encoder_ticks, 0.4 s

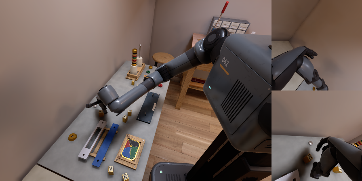R joints 32 28 -49 89 7 -104 110, 585 -200 923, 0 -2 -100, 43 -90 2, 23, tips 17 19 108, 26 73 109, 6 44 74, -13 40 66. L joints -20 63 29 116 -76 37 -119, 518 308 1289, 45 -88 -16, -86 -47 19, 96, tips 17 13 122, 29 -106 123, 6 -107 125, -18 -107 121. Torso joints 775. Base. Camera 405 326 1519, 0 -76 -65, -100 -4 5
2411,2371,1493,3060,2129,864,3297,23,17,19,108,26,73,109,6,44,74,-13,40,66,1822,2763,2376,3364,1179,2466,689,96,17,13,122,29,-106,123,6,-107,125,-18,-107,121,775,0,0,2048

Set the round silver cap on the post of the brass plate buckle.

2471,2362,1542,2895,2164,915,3291,23,17,19,108,27,73,110,6,44,75,-13,40,66,1821,2762,2377,3365,1180,2466,688,96,17,13,122,29,-106,124,6,-107,125,-18,-107,121,774,0,0,2048
